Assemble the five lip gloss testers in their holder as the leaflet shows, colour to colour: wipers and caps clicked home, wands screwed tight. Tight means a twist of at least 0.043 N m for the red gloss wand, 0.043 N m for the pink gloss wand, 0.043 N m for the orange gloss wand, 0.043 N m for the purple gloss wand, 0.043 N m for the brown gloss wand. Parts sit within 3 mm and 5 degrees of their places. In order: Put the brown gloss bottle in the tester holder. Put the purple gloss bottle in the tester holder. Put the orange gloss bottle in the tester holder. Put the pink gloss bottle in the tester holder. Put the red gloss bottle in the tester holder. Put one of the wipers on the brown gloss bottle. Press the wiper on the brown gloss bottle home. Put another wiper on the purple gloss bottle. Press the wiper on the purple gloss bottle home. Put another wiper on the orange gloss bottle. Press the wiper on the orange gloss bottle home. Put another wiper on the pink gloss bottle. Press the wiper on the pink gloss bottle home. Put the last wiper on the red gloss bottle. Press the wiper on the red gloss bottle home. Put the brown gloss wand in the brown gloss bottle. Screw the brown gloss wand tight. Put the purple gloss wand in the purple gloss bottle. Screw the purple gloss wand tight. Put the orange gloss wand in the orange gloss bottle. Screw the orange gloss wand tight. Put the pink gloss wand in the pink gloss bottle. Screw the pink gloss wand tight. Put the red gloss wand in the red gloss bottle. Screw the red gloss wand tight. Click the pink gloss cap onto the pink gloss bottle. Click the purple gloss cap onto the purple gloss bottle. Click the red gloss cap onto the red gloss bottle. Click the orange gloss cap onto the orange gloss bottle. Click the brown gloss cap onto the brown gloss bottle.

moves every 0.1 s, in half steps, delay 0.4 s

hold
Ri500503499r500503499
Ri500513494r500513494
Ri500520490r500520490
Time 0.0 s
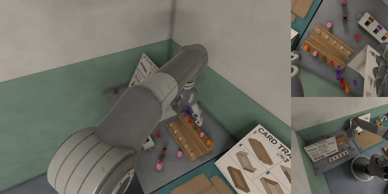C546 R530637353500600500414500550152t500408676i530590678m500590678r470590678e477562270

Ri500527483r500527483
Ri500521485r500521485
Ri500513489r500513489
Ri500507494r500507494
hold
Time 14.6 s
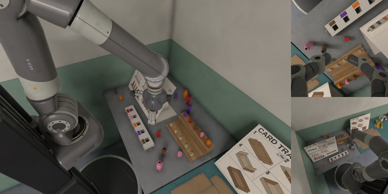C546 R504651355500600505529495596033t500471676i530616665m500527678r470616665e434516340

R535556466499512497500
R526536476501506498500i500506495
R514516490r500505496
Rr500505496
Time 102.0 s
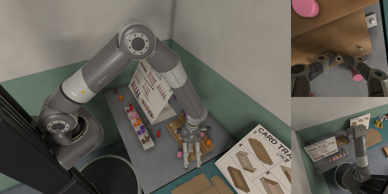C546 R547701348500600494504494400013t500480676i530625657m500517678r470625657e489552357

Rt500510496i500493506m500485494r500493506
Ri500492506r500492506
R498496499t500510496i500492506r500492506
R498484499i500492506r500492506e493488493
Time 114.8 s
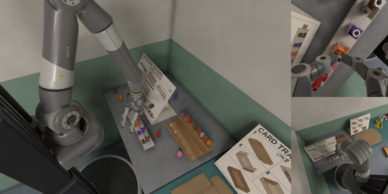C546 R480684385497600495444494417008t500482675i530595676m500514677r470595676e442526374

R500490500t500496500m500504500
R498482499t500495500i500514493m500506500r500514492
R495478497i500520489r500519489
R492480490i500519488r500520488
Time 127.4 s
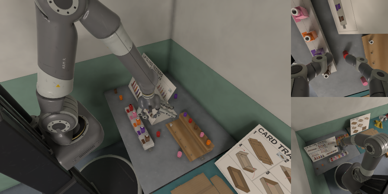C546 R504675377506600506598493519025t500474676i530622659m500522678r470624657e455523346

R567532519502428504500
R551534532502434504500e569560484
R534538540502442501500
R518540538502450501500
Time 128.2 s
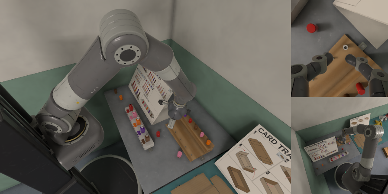C546 R531689380491599509533494594025t500474676i530622659m500522678r470624657e487546336

hold
hold
R499514502
R499526502t500501500i500503497m500499500
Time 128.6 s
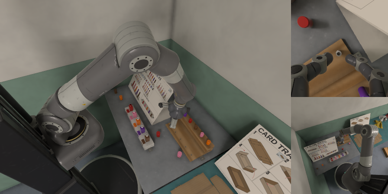C546 R531694384489599508519494598025t500474676i530622659m500522678r470624657e490550338

R499532502t500504499i500501499m500495499r500499501
R500530500501500498500t500501500i500503497m500499500r500500499
R500518500t500505499i500502498m500495499r500499501
R500506500t500501500i500505496m500501501r500501499
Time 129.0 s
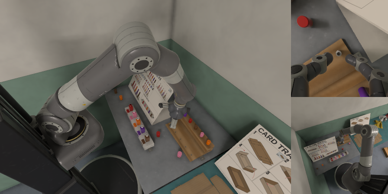C546 R531696384489599508519494598025t500474676i530622659m500522678r470624657e491552338

hold
Ri500503497
Rt500504500m500496500
R500500500500498500500m500494500
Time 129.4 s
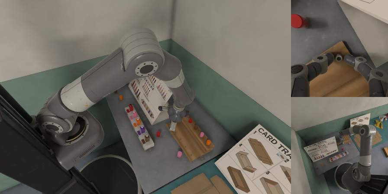C546 R531701384489599508519494598018t500477676i530621660m500519677r470624657e493554339

R500500500500496500500t500505500
R500500500500500500500t500505500m500494500
Rt500501500m500497499
R500500500500502500500t500504498i500496503m500491496r500496503
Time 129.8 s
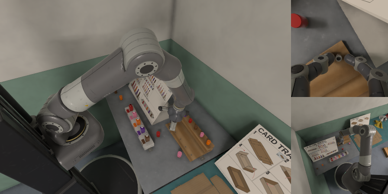C546 R531701384489599508518494598016t500479676i530624657m500518678r470624657e493554339

Rt500508496i500493506m500486493r500493506
Rt500509496i500492506m500486494r500492506
Rt500510496i500492506m500486494r500492506
R498498499i500492506r500492506
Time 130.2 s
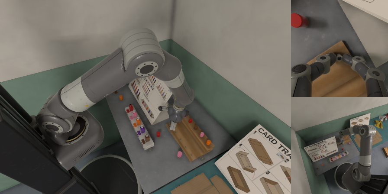C546 R531701384489599508518494598011t500481676i530624657m500515679r470624657e493554339

R498484499i500492505r500492505
R501468498i500492505r500492505
R502454489i500492505r500492505
R504446476i500492505r500492505
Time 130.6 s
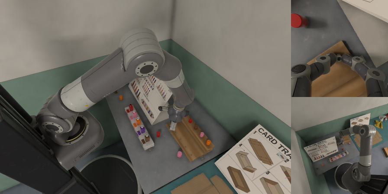C546 R531701384489599508518494598008t500482675i530615665m500514677r470615665e493554339

R508438452i500492505r500492504
R511432430i500492504r500491504
R507432415
R500434411
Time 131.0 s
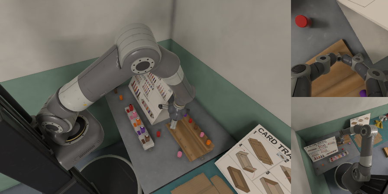C546 R531693382489599508518494598008t500482675i530605671m500514677r470605671e488548336

R490436411
R476440421
R460452444
R447464471
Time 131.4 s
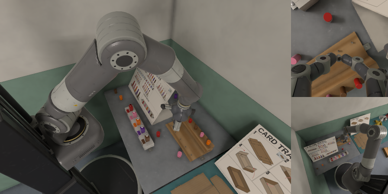C546 R533679367490599509518493598008t500482675i530596676m500514677r470596675e478538325

R430474503
R417482531i500498501m500487495
R410492550
R411500568e458476530
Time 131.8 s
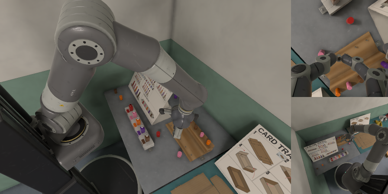C546 R525666351490599509518493598008t500482675i530596676m500514677r470595676e465529321

R415508575e468482529
R421512582e479488531
R426514585e488494533
R427516586e498498532
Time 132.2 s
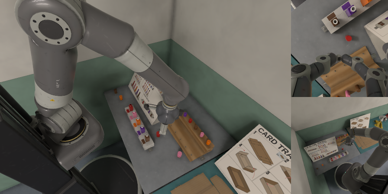C546 R508663359490599508518494598008t500482675i530595676m500514678r470595676e453522327

R431520588
R434524591
R437526590
R441528591
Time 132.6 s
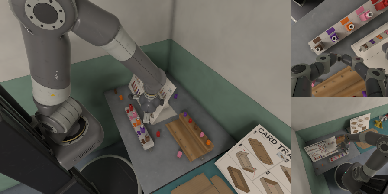C546 R491666377490599508519494598008t500482675i530594676m500514678r470595676e449520335

R449528586
R458528576
R469522556
R481516538
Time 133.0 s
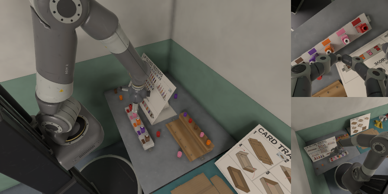C546 R476672396489599507519495598008t500482675i530594676m500514678r470595676e454523345

R492508519
hold
R500500500
hold
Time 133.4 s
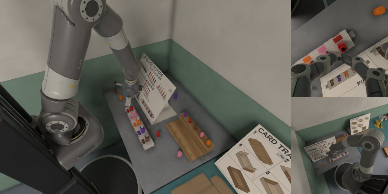C546 R467677411489599508518495598008t500482675i530594676m500514678r470595676e458526355

R500502500
R500512500
R501520498503500499500
R500522500
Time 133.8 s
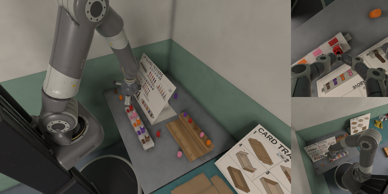C546 R467678413489599508518494598008t500482675i530594676m500514678r470595676e458526356

R501518498
R501510498
R500502500
hold
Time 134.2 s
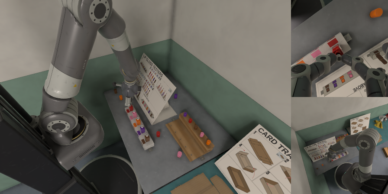C546 R467681413489599509518493598008t500482675i530594676m500514678r470595676e461528357

hold
R500508500
R500516500t500507497m500490496
Rt500502499m500497499
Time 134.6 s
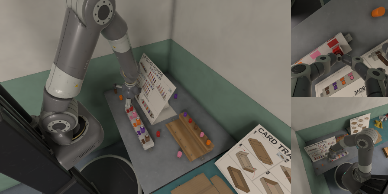C546 R467683413489599509519493598008t500482675i530594676m500514678r470595676e461529358

Rt500499500m500501500
R500498500t500498500m500502500
R500496500t500497500m500503500
R500490500t500496500m500504500
